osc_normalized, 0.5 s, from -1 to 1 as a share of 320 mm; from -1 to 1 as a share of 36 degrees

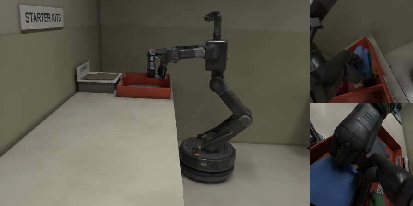R 549 44 82, 3 -10 -99, -33 94 -10, 2, tips 20 33 125, 25 51 126, 4 49 126, -13 47 122, -28 49 109. L 449 33 88, 4 -9 -99, -38 92 -10, 22, tips 15 -28 125, 21 -66 126, 4 -66 125, -13 -66 122, -27 -68 110. Base. Camera -141 2478 602, 25 -92 -29, -96 -27 4

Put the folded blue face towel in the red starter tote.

[0.000, 0.001, 0.000, 0.000, 0.000, 0.000, 1.00, 0.000, 0.000, 0.000, 0.000, 0.000, 0.000, 0.000, 0.000, 0.000, 0.000, 0.000, 0.000, 0.000, 0.000, 0.000, 0.002, -0.020, 0.008, -0.083, -0.028, -0.142, 0.04, 0.000, 0.033, 0.000, 0.000, -0.032, 0.000, 0.000, -0.033, 0.000, 0.000, -0.035, 0.000, 0.000, -0.033, 0.000, 0.000, 0.000, 0.000]
